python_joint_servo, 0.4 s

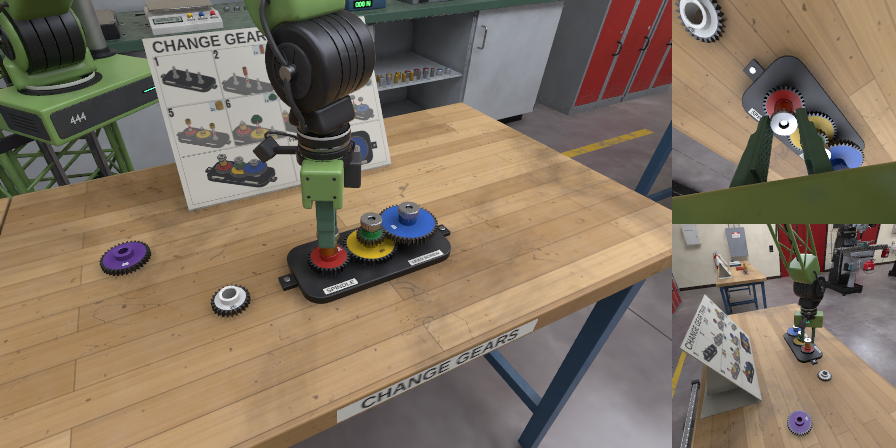R joints 11 46 106 0 29 145, 833 -156 915, 0 0 -100, -40 92 0, 30. Torso joints 707. Base. Camera 1047 -540 1279, -37 70 -61, 89 45 -2
arm.servo_j([0.199, 0.796, 1.842, 0.002, 0.500, 2.528])
arm.gripper.move(0.030)
torso.move(0.707)
base.move(0.000, 0.000, 0.000)

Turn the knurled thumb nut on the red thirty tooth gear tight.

arm.servo_j([0.198, 0.796, 1.842, -0.002, 0.500, 2.937])
arm.gripper.move(0.045)
